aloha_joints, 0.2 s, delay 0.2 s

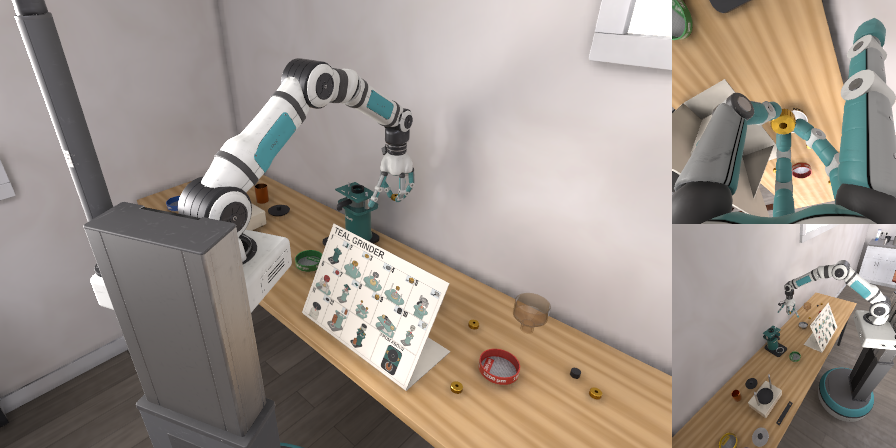R joints 18 51 72 0 58 88, 690 -206 289, 0 0 -100, -27 -96 0, 21, tips 0 -18 145, 97 -31 142, 11 14 146, -11 15 146, -95 -31 143. Torso joints 863. Base. Camera -613 -573 983, 79 35 -51, 39 -92 -4
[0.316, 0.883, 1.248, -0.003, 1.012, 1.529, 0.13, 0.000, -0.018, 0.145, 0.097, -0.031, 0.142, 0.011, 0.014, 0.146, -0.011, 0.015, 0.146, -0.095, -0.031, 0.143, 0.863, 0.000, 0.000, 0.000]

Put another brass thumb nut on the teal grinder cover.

[0.204, 0.974, 1.048, 0.000, 1.119, 1.330, 0.04, 0.000, -0.006, 0.139, 0.100, -0.032, 0.140, 0.004, 0.005, 0.140, -0.005, 0.007, 0.140, -0.099, -0.032, 0.139, 0.863, 0.000, 0.000, 0.000]
